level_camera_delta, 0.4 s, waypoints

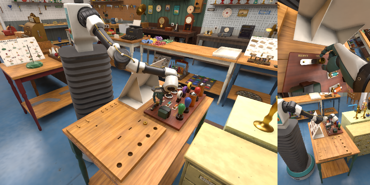R 142 568 818, 0 100 0, -36 0 93, 11, tips 2 29 124, 28 64 125, 7 45 70, -10 42 62, -22 41 56. Base. Camera 597, 1 51 86, 100 -1 0

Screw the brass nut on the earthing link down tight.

R500500500500500500489t508515499i496484496m500500499r500500499l501500499 B500500500
